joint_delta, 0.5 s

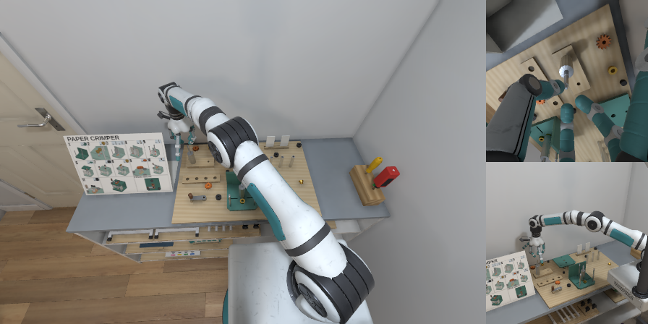R joints -35 66 42 0 72 115, 668 420 201, 0 0 -100, 17 -99 0, 22, tips 0 -19 146, 113 -36 129, 11 15 146, -11 16 147, -112 -36 129. Torso joints 768. Base. Camera 17 187 905, 59 -3 -81, -5 -100 0

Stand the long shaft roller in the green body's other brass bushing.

R500511509500479501504t500498500i500500500m501502500r499501499l500500500 B500500500
